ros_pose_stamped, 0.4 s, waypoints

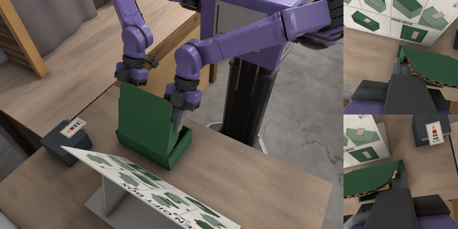R 578 -136 156, 49 4 -87, 6 -100 -1, 2. L 560 56 155, 48 6 -88, 14 -99 0, 6. Camera 907 373 737, -48 -46 -75, -63 77 -6
right_pose: {position: {x: 0.5784, y: -0.1365, z: 0.1561}, orientation: {x: -0.967, y: -0.030, z: -0.253, w: 0.013}}
right_gripper: {position: 0.0019}
left_pose: {position: {x: 0.5601, y: 0.0559, z: 0.1546}, orientation: {x: -0.966, y: -0.069, z: -0.247, w: 0.015}}
left_gripper: {position: 0.0056}

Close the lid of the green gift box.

right_pose: {position: {x: 0.5495, y: -0.1408, z: 0.1261}, orientation: {x: -0.909, y: -0.026, z: -0.415, w: 0.024}}
right_gripper: {position: 0.0000}
left_pose: {position: {x: 0.5313, y: 0.0516, z: 0.1246}, orientation: {x: -0.906, y: -0.063, z: -0.417, w: 0.019}}
left_gripper: {position: 0.0010}
